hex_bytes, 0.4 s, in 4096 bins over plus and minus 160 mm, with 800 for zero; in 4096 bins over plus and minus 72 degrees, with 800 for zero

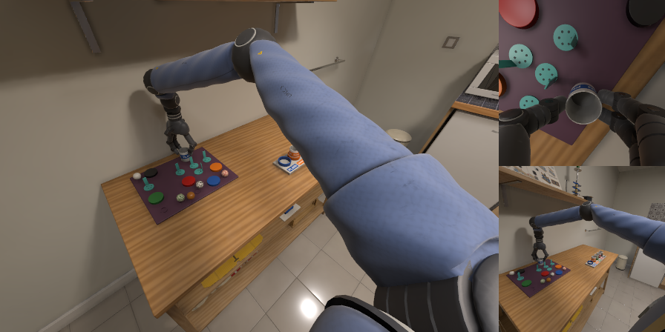R -328 565 788, 1 100 0, -94 1 35, 43, tips 0 -32 176, 15 33 177, -15 34 178. Base. Head -24 40. Camera 626, 0 64 76, 100 0 0

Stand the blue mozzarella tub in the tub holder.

7FE805708800800800D068007DB81580081D80A80081280A800800800800800
